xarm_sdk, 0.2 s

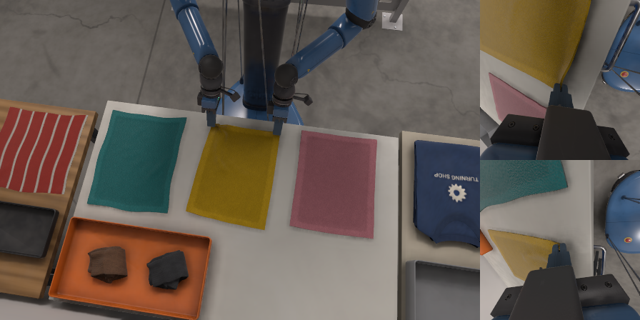R 311 -140 872, 47 1 -88, -88 1 -47, 3. L 312 99 873, 47 0 -88, -88 0 -47, 2. Base. Camera 822 53 2039, -31 -6 -95, -14 99 -1
right.set_servo_cartesian([310.9, -140.3, 871.7, -152.1, 0.6, -90.1])
right.set_gripper_position(23)
left.set_servo_cartesian([312.1, 99.5, 873.1, -152.2, -0.1, -90.2])
left.set_gripper_position(22)
base.move(0.0, 0.0, 0.0)

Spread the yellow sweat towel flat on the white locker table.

right.set_servo_cartesian([308.8, -142.1, 870.5, -152.2, 0.6, -90.1])
right.set_gripper_position(0)
left.set_servo_cartesian([310.2, 99.7, 871.9, -152.3, -0.1, -90.1])
left.set_gripper_position(0)
base.move(-0.1, 0.0, 0.0)
